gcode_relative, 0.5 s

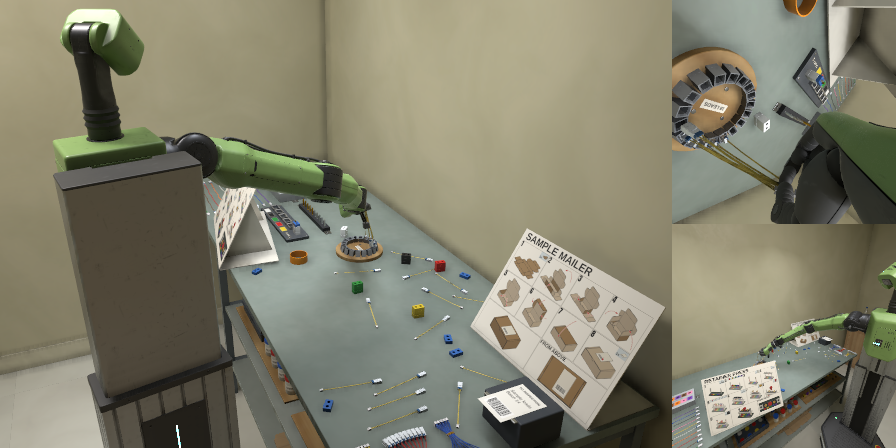R 350 -818 157, 32 -90 -29, 81 42 -40, 0, tips 17 38 106, 19 51 108, 6 43 70, -10 40 63. Base. Camera -1143 223 913, 78 -48 -41, -53 -85 -1

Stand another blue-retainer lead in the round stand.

G91 G1 X-2.4 Y-4.7 Z-3.3 A0.9 B-1.2 C-2.9 S0.2
